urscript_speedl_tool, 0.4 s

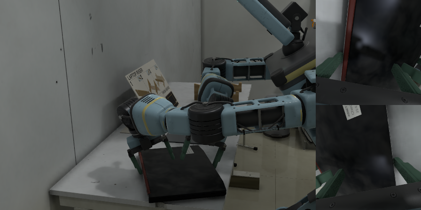R 121 567 1217, -35 94 -4, 93 35 12, 110. L -27 563 1198, 36 93 4, 93 -36 12, 110. Base. Camera 609, -1 28 96, 100 4 0

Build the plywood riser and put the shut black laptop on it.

speedl(in_tool([-0.008, 0.006, 0.000, 0.00, 0.03, 0.06]), a=5) # right
rq_move(4) # right
speedl(in_tool([-0.001, 0.003, 0.006, 0.00, -0.01, 0.07]), a=5) # left
rq_move(0) # left
set_base([0.000, 0.000, 0.000])
